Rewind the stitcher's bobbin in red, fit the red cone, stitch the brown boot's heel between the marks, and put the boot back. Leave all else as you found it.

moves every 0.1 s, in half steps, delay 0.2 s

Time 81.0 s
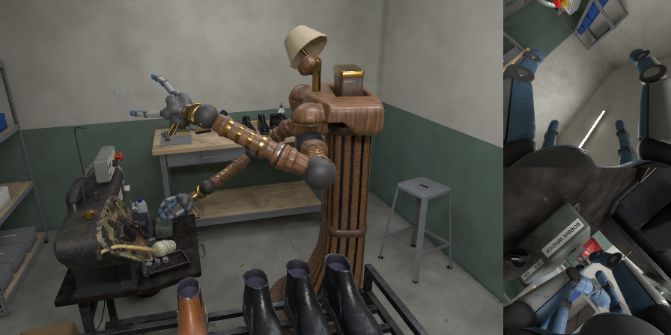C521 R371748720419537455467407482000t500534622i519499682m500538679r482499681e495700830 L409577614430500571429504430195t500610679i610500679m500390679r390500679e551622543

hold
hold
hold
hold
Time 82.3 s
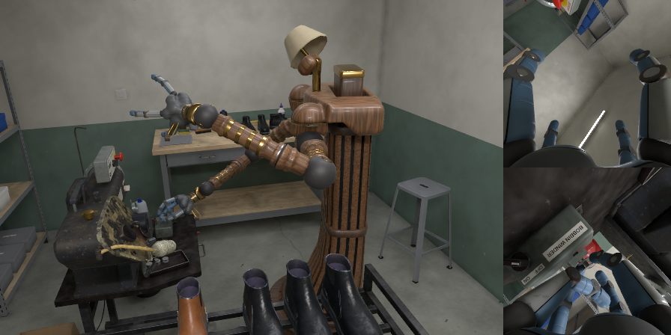C521 R370751720419537455468407481000t500535622i519500682m500538679r482499681e495702828 L409577614430500571429504430195t500610679i610500679m500390679r390500679e551622543

R507500505
R507498505
hold
R506498502
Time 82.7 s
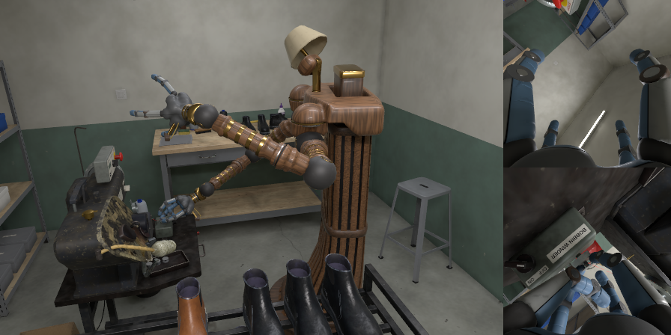C521 R370752720419537455468407481000t500534622i519500682m500538679r482499681e495702828 L409577614430500571429504430195t500610679i610500679m500390679r390500679e551622543

hold
hold
hold
Ri507500501r493500501
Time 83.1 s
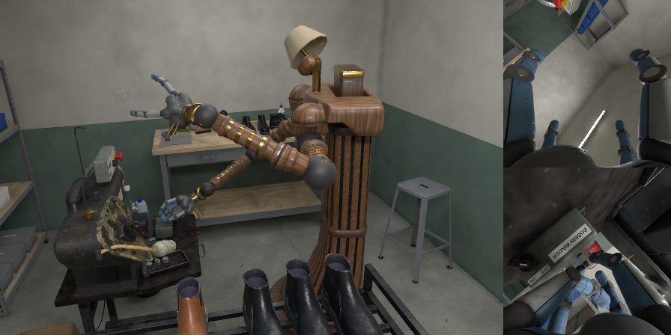C521 R371752721419537455468407481000t500535622i519500682m500538679r482500681e496702829 L409577614430500571429504430195t500610679i610500679m500390679r390500679e551622543

hold
Ri507500500r493500500
Ri508500500r492500500
Ri504500500r496500500
Rt500500499i503500499r497500499
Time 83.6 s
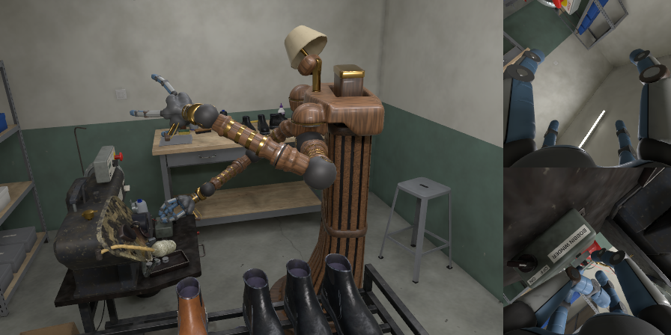C521 R371752720419537455468407481000t500534622i525500682m500538679r476499682e496702829 L410577614430500571429504430195t500610679i610500679m500390679r390500679e551622543

Ri501500498r499500498
Ri502500498r498500498
Rt500500501i501500499
Rt500500501i501500499
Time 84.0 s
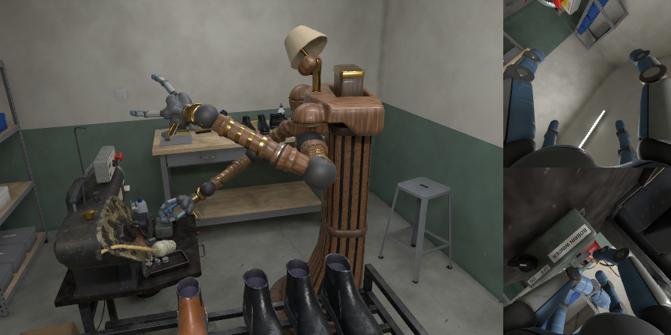C521 R371752721419537455468407481000t500535621i528500681m500538679r472499680e496702829 L409577614430500571429504430195t500610679i610500679m500390679r390500679e551622543

hold
hold
R500486500
R500472500
R505458504
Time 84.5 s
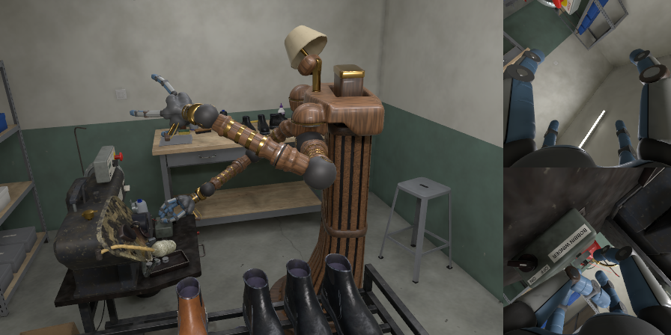C521 R371752721419537455468407481000t500535622i530500679m500538679r470499679e496702829 L409577614430500571429504430195t500610679i610500679m500390679r390500679e551622543

R510448506
R513440505
R513442505e484460522
R509460504500500500500
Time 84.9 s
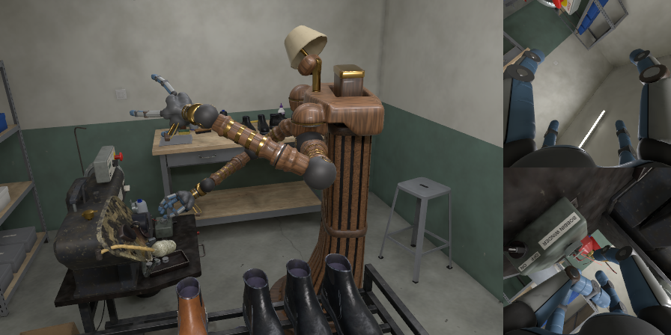C521 R372744721419537455468407481000t500534622i530500679m500538679r470499679e494697832 L409577614430500571429504430195t500610679i610500679m500390679r390500679e551622543

R506478502
hold
hold
hold
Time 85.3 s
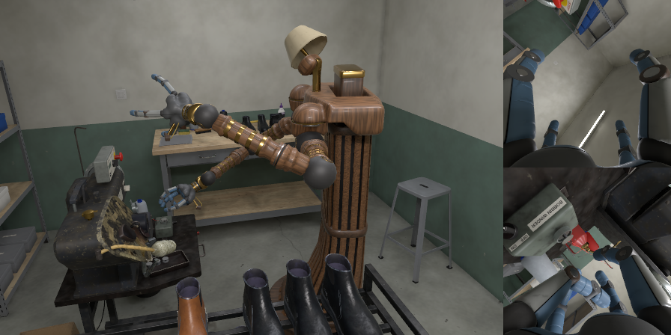C521 R373736722419538455467407481000t500535622i530500679m500538679r470499679e492691836 L410577614430500571429504430195t500610679i610500679m500390679r390500679e551622543

hold
hold
R535504519514500504500t500487523i495500500m500487500r505501500
R570510536529498508500t500447553i501500500m500492500r500501500e519484536
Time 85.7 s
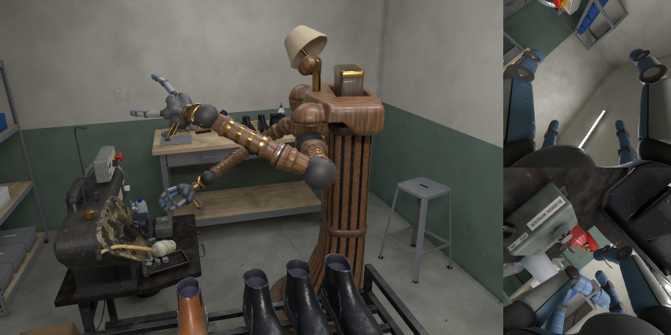C521 R373735722419538455467407481000t500534622i530500679m500538679r470499679e492691836 L409577614430500571429504430195t500610679i610500679m500390679r390500679e551622543

R582512543533498509500t500435551i507500499m500500499r493500499e522480542
R580514542533498509500t500446530m500506499r491500499e519482536
R576520541535500510500t500472509i507500500e517486531
R573526539535500510500
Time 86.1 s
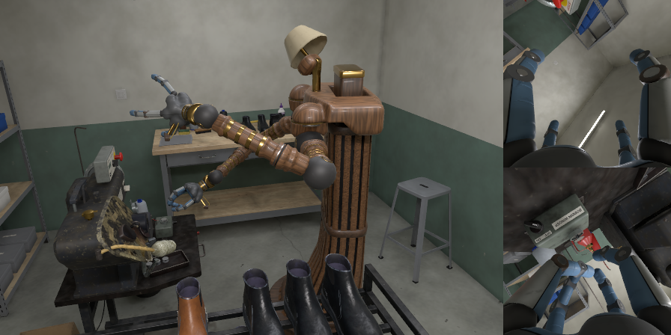C521 R385737727418541461472410466019t500491670i530500679m500530679r471500679e496689843 L410577614430500571429504430195t500610679i610500679m500390679r390500679e551622543

R566534539534496512500
R563542542533494514500m500501500
R558548542531496513500e524504516
R554552542531496515500
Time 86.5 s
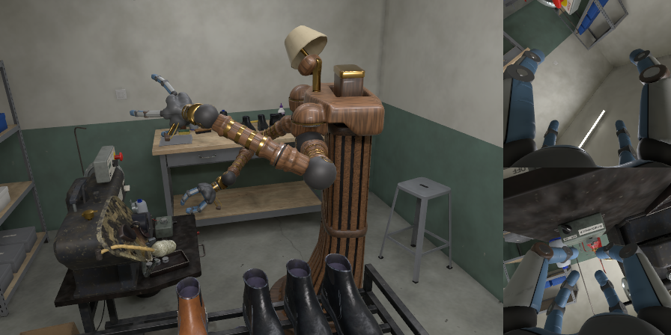C521 R401743736415543470480420444053t500463679i536500679m500536679r464500678e502688849 L409577614430500571429504430195t500610679i610500679m500390679r390500679e551622543

R552556541532494516500
R553558539533494514500
R549556538531496515500e516512502
R545556536531496515500
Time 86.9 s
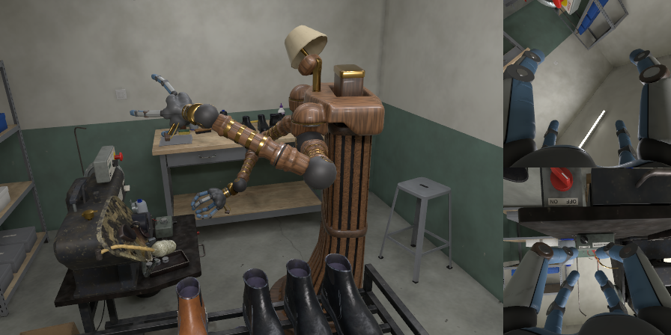C521 R413755745411540477491434425054t500463679i536500679m500537679r464500678e509690853 L410577614430500571429504430195t500610679i610500679m500390679r390500679e551622543

R537556531530496517500
R524558525527496518500
R512560518526496522500
R504560512525496523500
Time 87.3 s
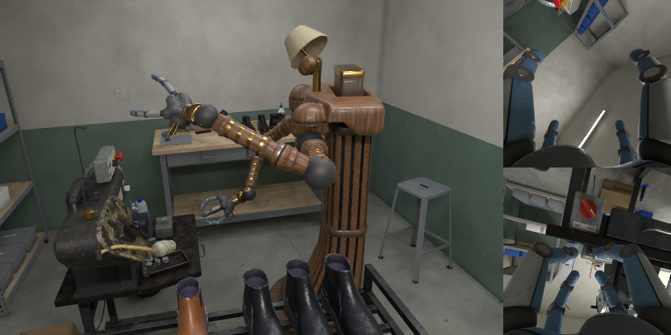C521 R422767752408534482500453411054t500463679i536500679m500537679r464500678e512693853 L410577614430500571429504430195t500610679i610500679m500390679r390500679e551622543

R498560506524496525500e493542456
R494560504524496525500e489542450
R492560503522496525500
R491560505522496525500e513554447
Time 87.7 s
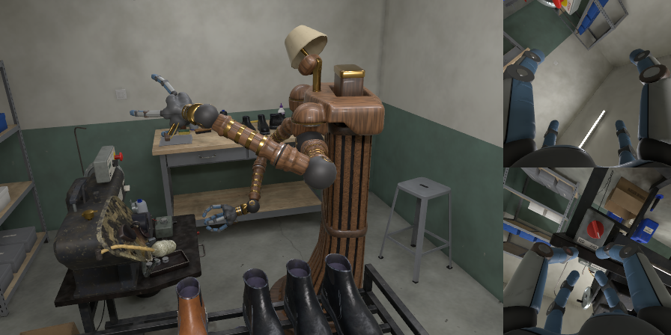C521 R423780755404521484510473404054t500463679i536500679m500537679r464500678e513701846 L410577614430500571429504430195t500610679i610500679m500390679r390500679e551622543

R491560505524496525500e529562447
R494556504523496523500e531558446
R498534504514498514500e519536465
R500512504e507512488
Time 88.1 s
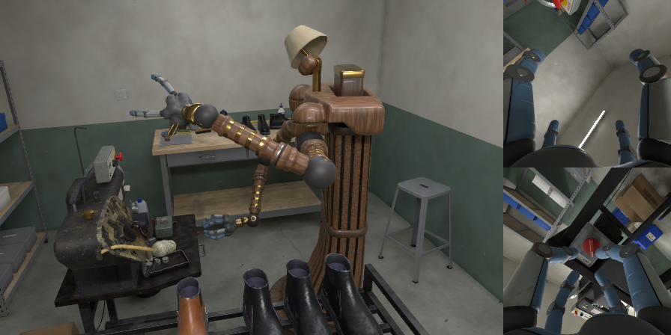C521 R420793756402505482517493402054t500463679i536500679m500537679r464500678e515713834 L409577614430500571429504430195t500610679i610500679m500390679r390500679e551622543

hold
hold
hold
R474498495499500497500t500505500i495500500m500495500r504500500
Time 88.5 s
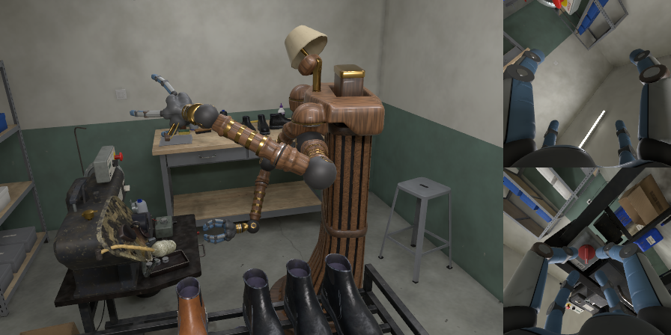C521 R420797756402499481519500402054t500463679i536500679m500537679r464500678e517718830 L409577614430500571429504430195t500610679i610500679m500390679r390500679e551622543

R447498491
R453498493t500505500i495500500r504500500
R472498495t500505500i495500500m500495500r504500500
R486498496t500505500i495500500m500495500r504500500
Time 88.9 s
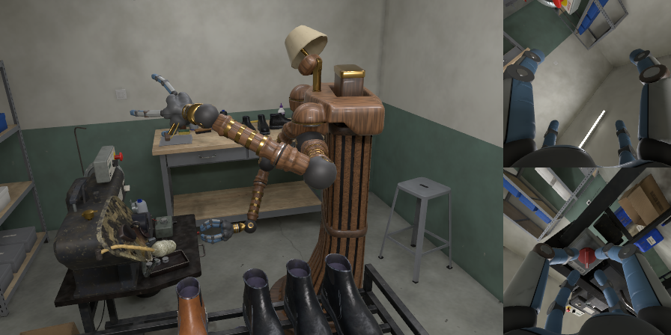C521 R414797755402500481519500402047t500467679i533500679m500534679r466500679e515717828 L410577614430500571429504430195t500610679i610500679m500390679r390500679e551622543

R496498500t500505500i495500500m500495500r504500500
Rt500505500i495500500m500495500r504500500
Rt500505500i495500500m500495500r504500500
Rt500505500i495500500m500495500r505500500
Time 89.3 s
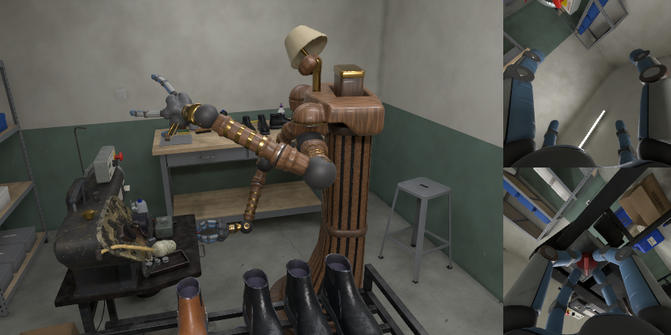C521 R410797754402501481519500402036t500473679i528500679m500528679r470500679e513717826 L409577614430500571429504430195t500610679i610500679m500390679r390500679e551622543

Rt500505500i495500500m500495500r505500500
Rt500505500i494500500m500494500r505500500
Rt500505500i494500500m500494500r505500500
Rt500505498i492500496m500492496r507500497
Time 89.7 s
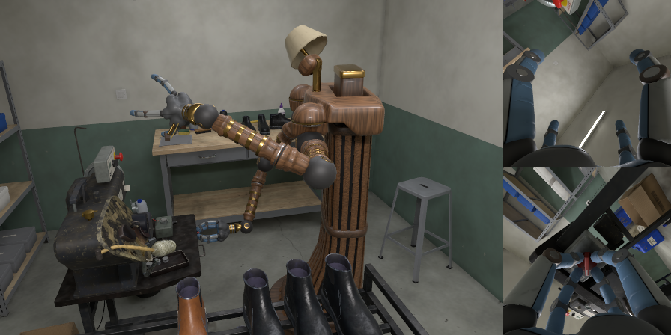C521 R410797754402501481519500402025t500479679i523500679m500524679r475500679e513717826 L409577614430500571429504430195t500610679i610500679m500390679r390500679e551622543

Rt500516490i476500485m500476485r523500486
Rt500526482i463500472m500463473r536500474
R497498501t500529479i458500467m500458468r541500469
Ri458500468
R497498501494500500500
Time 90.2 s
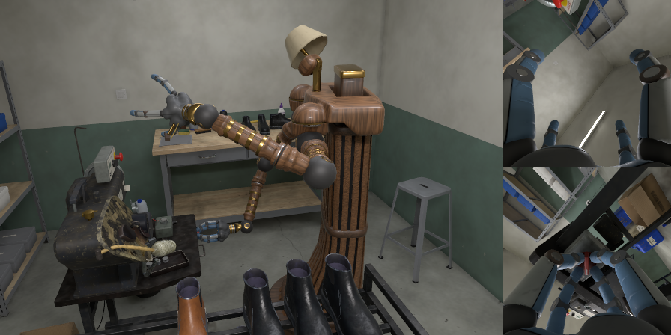C521 R410797754402501481519500402023t500480679i522500680m500522680r476500679e513717826 L409577614430500571429504430195t500610679i610500679m500390679r390500679e551622543

R497498501464500493500
R497498501430502486500
R497498501412502483500
R497500501408502481500
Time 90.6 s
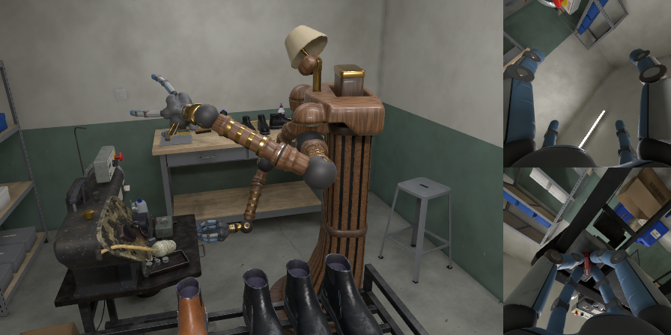C521 R410797754402501481519482403023t500480679i522499680m501522680r476500679e513717827 L410577614430500571429504430195t500610679i610500679m500390679r390500679e551622543

R497500501406502480500
R497500501406502480500
R497500501408502481500
R497500501408502481500
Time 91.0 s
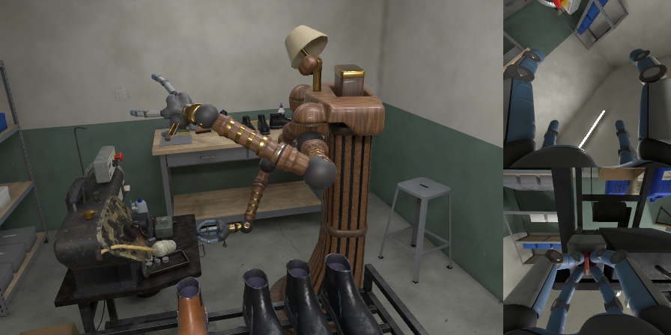C521 R410797754402501481512424436023t500480679i522499680m501522680r476501679e517719827 L410577614430500571429504430195t500610679i610500679m500390679r390500679e551622543

R497500501406502480500
R497500501411502480500
R497500501424502484500
R497500501441502486500
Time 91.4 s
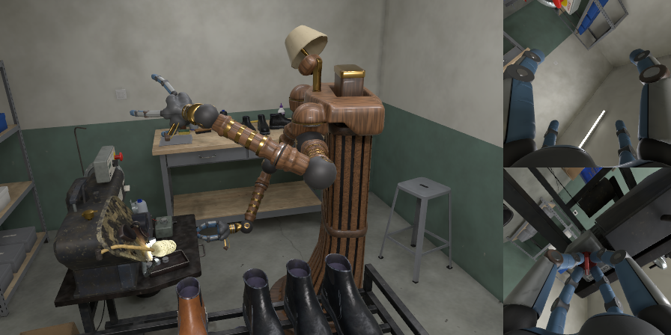C521 R410797754402500481500400497023t500480679i522499680m501522680r476501679e520721827 L410577614430500571429504430195t500610679i610500679m500390679r390500679e551622543

R497500501464502492500
hold
R497498497t500528481r525500481
R497498497497502497500
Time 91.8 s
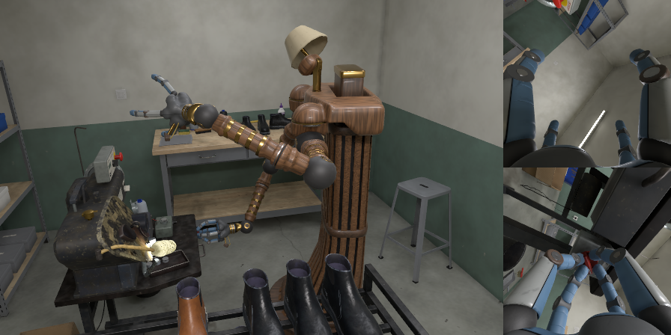C521 R410797755402500480494405531022t500481678i524495680m508523680r490500671e522722827 L409577614430500571429504430195t500610679i610500679m500390679r390500679e551622543

hold
hold
R502498501500500500500
hold
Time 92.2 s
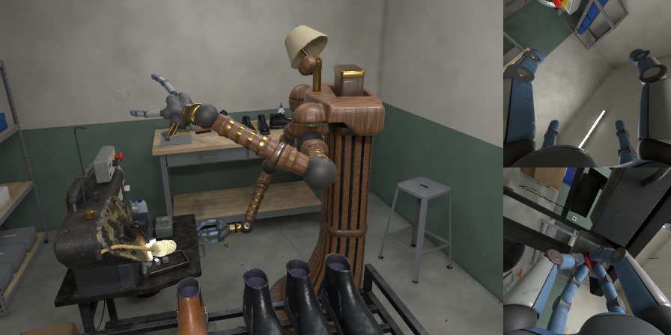C521 R410797755402499480495405530022t500482678i524495680m508523680r490500671e521722827 L410577614430500571429504430195t500610679i610500679m500390679r390500679e551622543

hold
hold
R502498501500500500500
hold
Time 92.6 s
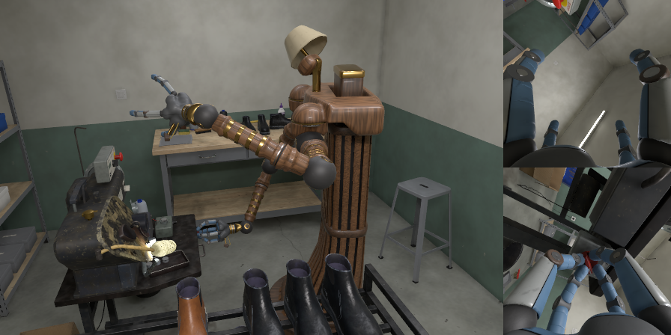C521 R410797755402498479495404529021t500482678i524495681m508523680r491499671e521722827 L409577614430500571429504430195t500610679i610500679m500390679r390500679e551622543

hold
hold
R501496498506506496500t500525483i457504468m495459469r523501483
R500496496515508495500t500514490i470504479m495472480r511501492
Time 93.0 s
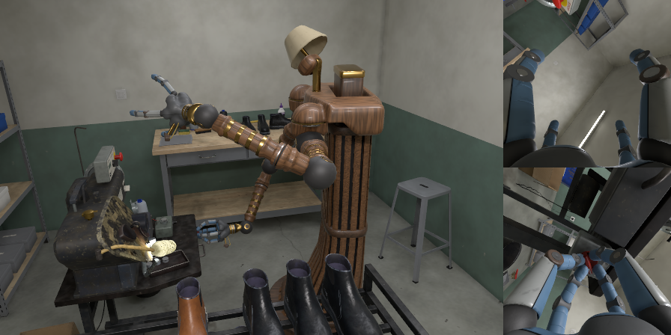C521 R410797755402497478496404528021t500482677i524495681m507523680r491499671e520722826 L409577614430500571429504430195t500610679i610500679m500390679r390500679e551622543

R499498497512504496500t500495498i495504493m496496494r489501503
Rt500482501i511504498m496513499r475502507
R508500501501502498500t500481502i514504499m496515500r472502508
R520500504t500482503i515503502m495516502
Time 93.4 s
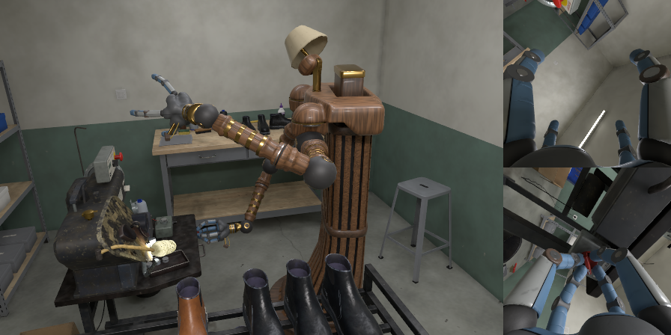C521 R410797754402500480496402521024t500480676i524497678m505523678r486498672e521722827 L410577614430500571429504430195t500610679i610500679m500390679r390500679e551622543

R537498509t500494501i507501501m497507501r492500502
R549494512501502498500t500501500m499501500
R537480509505504487500t500503500i499499500
R516466502510504476500r501500500
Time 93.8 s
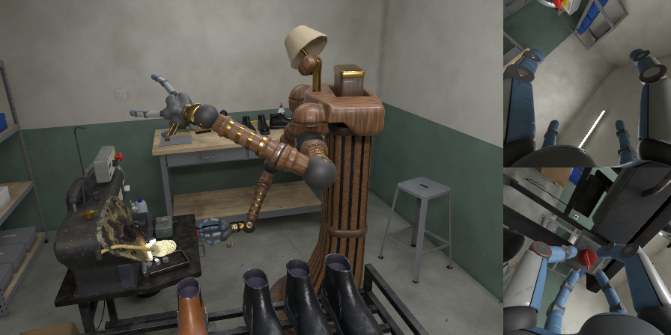C521 R415797755402501481495402520058t500461679i538501679m500538679r462500679e523722829 L409577614430500571429504430195t500610679i610500679m500390679r390500679e551622543

R506456500514504471500
R505456498515504469500
R504456500513506469500
R504456500513506469500
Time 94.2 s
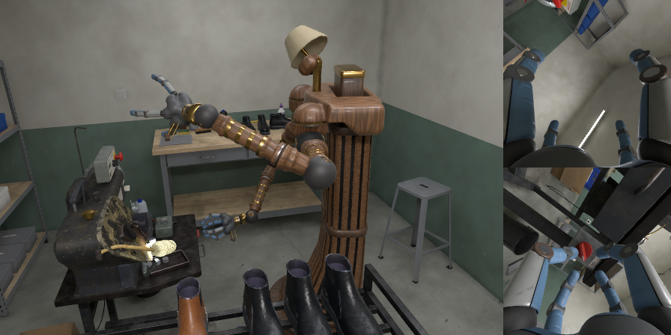C521 R419791756403520486478403513054t500463679i537500678m500537679r463500679e528717839 L410577614430500571429504430195t500610679i610500679m500390679r390500679e551622543

R505456498515504469500
R506458496516504468500
R505458498514506467500e440454509
R505462498512506470500e438456502
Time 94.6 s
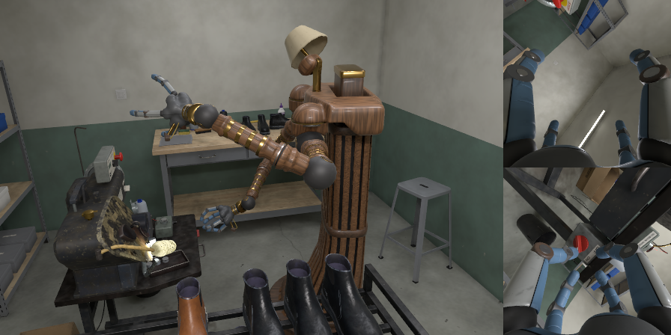C521 R421782756410544492456410504054t500463679i537500678m500537679r463500679e525709846 L409577614430500571429504430195t500610679i610500679m500390679r390500679e551622543

R503476499510504482500e460474496
hold
hold
hold
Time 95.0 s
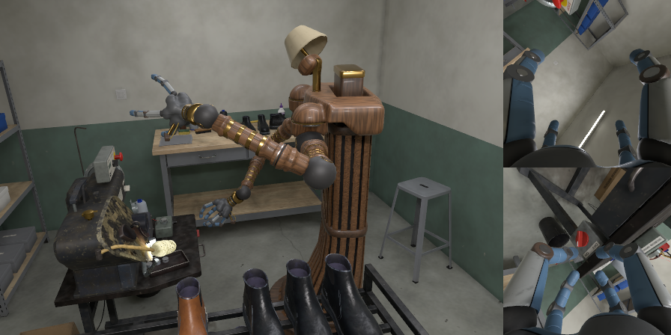C521 R422776755420559499441420499054t500463679i537500678m500537679r463500679e514700848 L409577614430500571429505430195t500610679i610500679m500390679r390500679e551622543

hold
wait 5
R500498500
hold
hold
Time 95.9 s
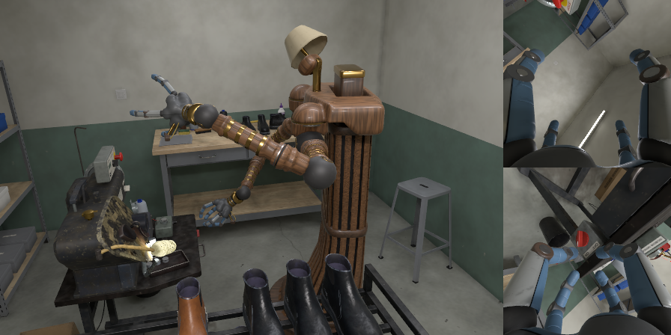C521 R422777755419559499441419499054t500463679i537500678m500537679r463500679e514701848 L410577614430500571429504430195t500610679i610500679m500390679r390500679e551622543

hold
Rt500504500i500501501m500499501r500500501
Rt500517500i497502504m500500505r506501501
Rt500542494i502504509m499496507r504502507
Rt500555484i501504510m499495509r504503509
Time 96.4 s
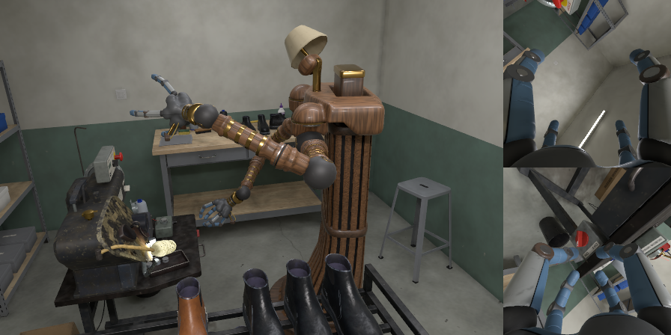C521 R421776755419559499441419499052t500466679i537500679m500537679r463500680e514701847 L409577614430500571429504430195t500610679i610500679m500390679r390500679e551622543

Rt500547480i495504505r502503508
Ri493502501
Ri494501500m500496500
Rt500501499i496500499m500497499r503500499
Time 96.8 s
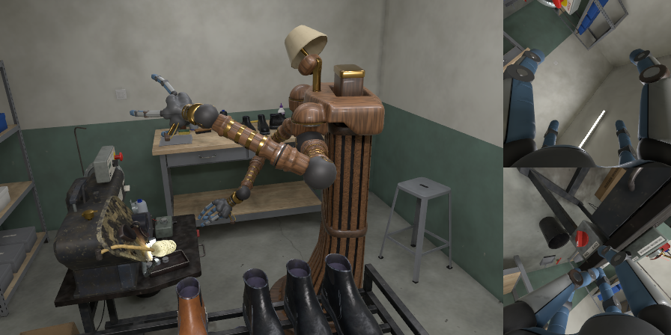C521 R421776755419559499441419499000t500523664i537505689m499535690r465503690e514701847 L409577614430500571429504430195t500610679i610500679m500390679r390500679e551622543

Rt500495504i487498489m500489490r507499491
Rt500490508i489496470m500493470r505497470
Rt500485511i500496452m501501451r501497451
Rt500478515i513497455m501504455r489497454
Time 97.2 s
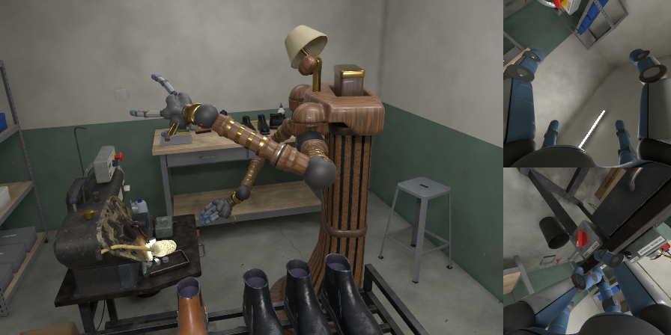C521 R421776755419559499441419499000t500524663i524504683m499528685r474503685e514701847 L409577614430500571429504430195t500610679i610500679m500390679r390500679e551622543

Rt500476515i516498473m501495461
Rt500487507m500503487
Rt500494503i505500498m500504496r496500497
Rm500503498
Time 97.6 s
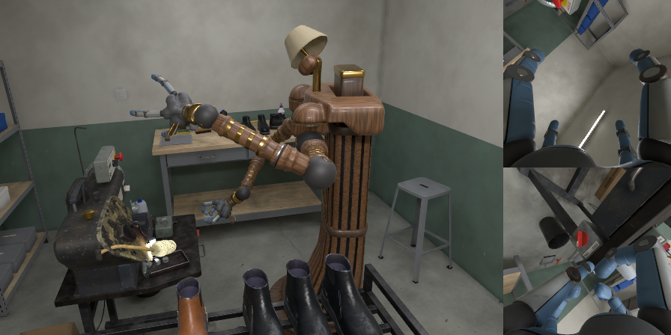C521 R421776755419559499441419499007t500504677i531500633m500531635r468500634e514701847 L409577614430500571429504430195t500610679i610500679m500390679r390500679e551622543

R495480496500496496500
R481444483500492485500m500500498
R468424473502488479500e428432502
R460432466504488480500e415426490
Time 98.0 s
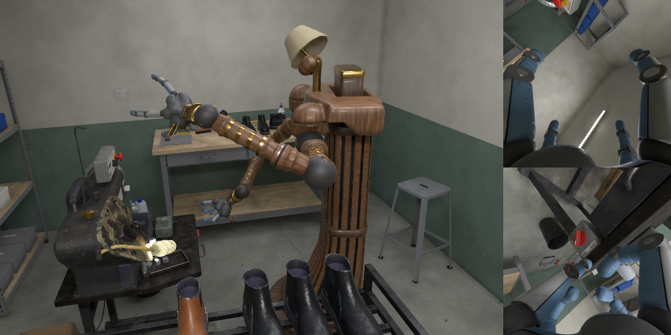C521 R420773754421561498439421498015t500500679i534500632m500534633r466500632e513700848 L410577614430500571429504430195t500610679i610500679m500390679r390500679e551622543

R449454461511490483500
R439480455522492490500
R429502451526494494500e404470408
R426516449530494495500e410474395
